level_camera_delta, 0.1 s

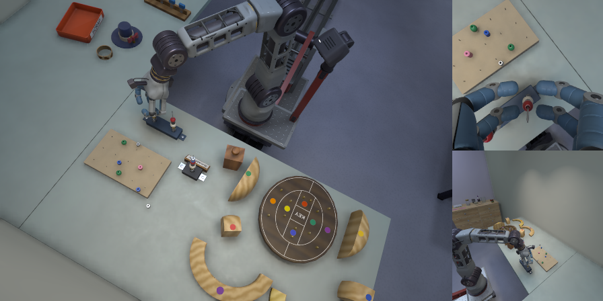R -159 863 528, -34 92 -18, -47 0 88, 22, tips 18 -19 131, 18 19 131, -18 19 131, -18 -19 131. Base. Camera 1781, 11 91 41, 99 -12 0

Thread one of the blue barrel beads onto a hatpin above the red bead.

R500456496500499500500t500499500i500500500m500500500r500500500
